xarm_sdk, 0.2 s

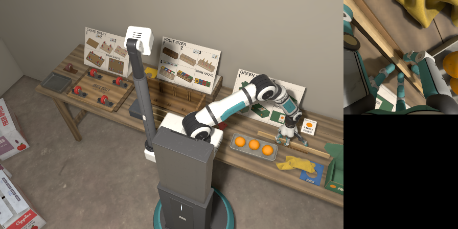R 467 -425 39, -6 -5 -100, 1 100 -5, 109, tips 0 -118 127, 22 -7 147, 20 28 147, -20 28 147, -22 -7 147. Base. Camera -729 -339 1653, 54 32 -78, 44 -90 -7
arm.set_servo_cartesian([466.7, -425.1, 39.0, -176.9, -3.3, 179.4])
arm.set_gripper_position(588)
arm.move_thumb(0.0, -118.4, 127.2)
arm.move_index(21.5, -7.1, 146.5)
arm.move_middle(20.4, 28.3, 146.9)
arm.move_ring(-20.3, 28.3, 146.9)
arm.move_little(-21.5, -7.1, 146.5)
base.move(0.0, 0.0, 0.0)

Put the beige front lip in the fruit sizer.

arm.set_servo_cartesian([466.4, -425.1, 39.1, -176.9, -3.4, 179.5])
arm.set_gripper_position(582)
arm.move_thumb(0.0, -118.6, 127.1)
arm.move_index(17.9, -6.1, 146.5)
arm.move_middle(18.4, 25.4, 147.4)
arm.move_ring(-18.3, 25.4, 147.4)
arm.move_little(-17.9, -6.1, 146.5)
base.move(-0.1, 0.0, 0.0)
